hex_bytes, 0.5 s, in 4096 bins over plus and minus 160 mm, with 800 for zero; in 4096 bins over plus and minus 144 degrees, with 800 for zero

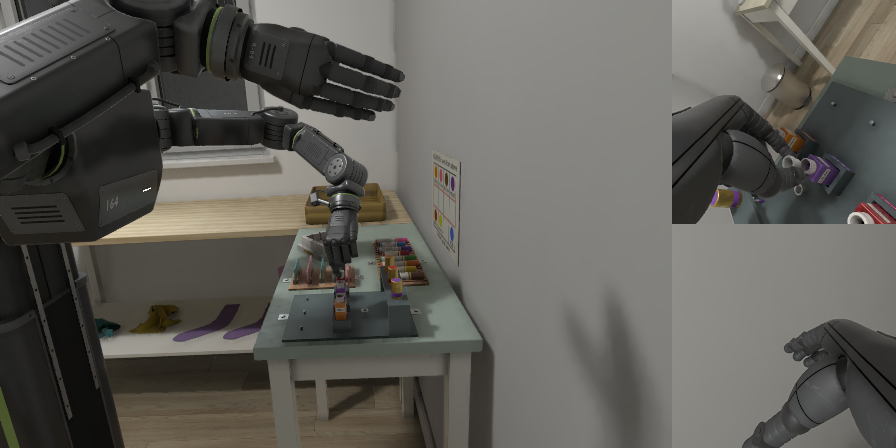R 27 -37 454, 74 20 64, 58 29 -76, 81, tips 13 -10 103, 18 89 104, 3 90 105, -11 90 102, -24 88 86. L -10 307 765, 10 99 -3, 29 0 96, 3, tips 13 -28 105, 13 -51 105, 5 -37 60, -8 -34 53, -18 -33 49. Base. Camera 398, -2 27 96, 100 6 0

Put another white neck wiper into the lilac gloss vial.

8008008008008008000008008008008008008008008008008008008008008008008028018047E9801802FFF800800800800800800800800800800800800800800800800800800
